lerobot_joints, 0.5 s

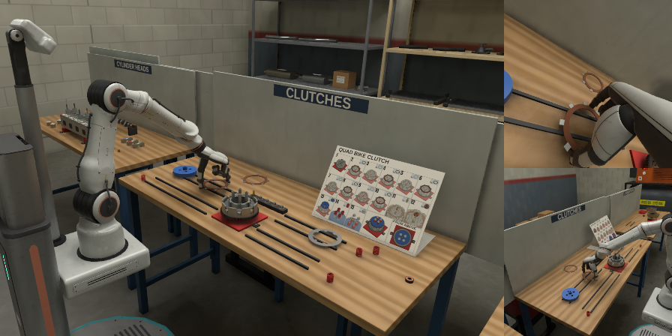R joints -15 8 117 -46 30 50, 630 108 37, 0 0 -100, 98 -21 0, 76, tips 21 1 177, 21 134 178, 9 61 92, -14 58 82, -31 59 74. Torso joints 389. Base. Camera -361 -1243 755, 62 69 -36, 75 -66 2
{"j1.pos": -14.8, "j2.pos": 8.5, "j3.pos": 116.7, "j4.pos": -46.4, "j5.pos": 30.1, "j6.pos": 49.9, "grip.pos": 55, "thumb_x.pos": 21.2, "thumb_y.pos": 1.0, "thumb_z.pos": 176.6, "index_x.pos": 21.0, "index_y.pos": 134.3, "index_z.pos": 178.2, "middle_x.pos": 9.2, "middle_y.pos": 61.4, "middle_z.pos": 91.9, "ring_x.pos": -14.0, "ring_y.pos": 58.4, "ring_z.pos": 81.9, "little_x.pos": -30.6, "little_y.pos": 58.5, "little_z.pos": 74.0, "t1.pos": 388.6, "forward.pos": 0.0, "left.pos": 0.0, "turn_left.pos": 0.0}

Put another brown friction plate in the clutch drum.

{"j1.pos": -1.2, "j2.pos": -1.4, "j3.pos": 119.6, "j4.pos": -11.0, "j5.pos": 28.8, "j6.pos": -2.4, "grip.pos": 45, "thumb_x.pos": 21.4, "thumb_y.pos": 11.0, "thumb_z.pos": 177.8, "index_x.pos": 21.2, "index_y.pos": 125.2, "index_z.pos": 179.5, "middle_x.pos": 9.2, "middle_y.pos": 62.9, "middle_z.pos": 89.5, "ring_x.pos": -14.5, "ring_y.pos": 59.9, "ring_z.pos": 79.5, "little_x.pos": -30.4, "little_y.pos": 59.0, "little_z.pos": 72.9, "t1.pos": 388.7, "forward.pos": -0.1, "left.pos": 0.0, "turn_left.pos": 0.0}
